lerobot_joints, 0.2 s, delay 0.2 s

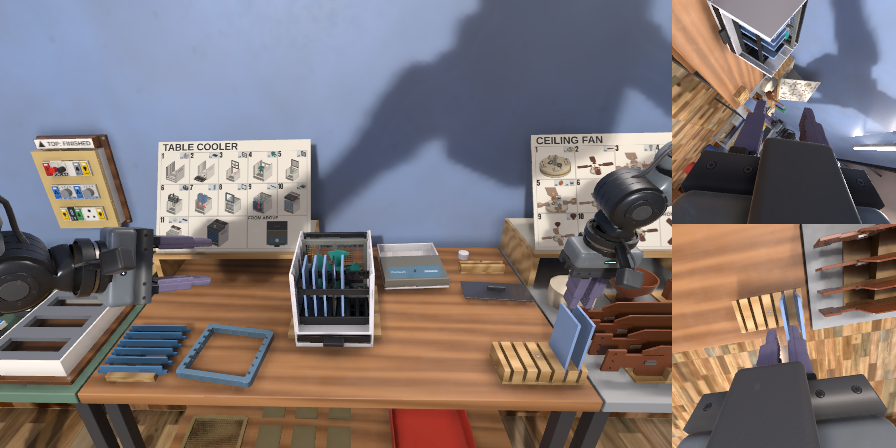R joints -45 46 -26 115 3 -54 84, 120 -313 185, 14 -10 -98, -58 -81 0, 15. L joints 16 54 -45 77 -49 41 114, 404 246 323, 14 -92 -35, 33 -29 90, 44. Torso joints 772. Base. Camera -100 330 608, 76 -48 -44, -55 -83 -3
{"right_j1.pos": -45.2, "right_j2.pos": 46.0, "right_j3.pos": -25.8, "right_j4.pos": 114.9, "right_j5.pos": 2.6, "right_j6.pos": -54.1, "right_j7.pos": 84.4, "right_grip.pos": 16, "left_j1.pos": 15.9, "left_j2.pos": 54.2, "left_j3.pos": -44.6, "left_j4.pos": 77.1, "left_j5.pos": -49.4, "left_j6.pos": 40.9, "left_j7.pos": 114.0, "left_grip.pos": 47, "t1.pos": 772.0, "forward.pos": 0.0, "left.pos": 0.0, "turn_left.pos": 0.0}

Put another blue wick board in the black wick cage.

{"right_j1.pos": -41.8, "right_j2.pos": 43.3, "right_j3.pos": -26.6, "right_j4.pos": 108.3, "right_j5.pos": 1.5, "right_j6.pos": -50.9, "right_j7.pos": 83.4, "right_grip.pos": 16, "left_j1.pos": 15.8, "left_j2.pos": 54.2, "left_j3.pos": -44.6, "left_j4.pos": 77.1, "left_j5.pos": -49.4, "left_j6.pos": 40.9, "left_j7.pos": 114.0, "left_grip.pos": 47, "t1.pos": 772.0, "forward.pos": 0.0, "left.pos": 0.0, "turn_left.pos": 0.0}
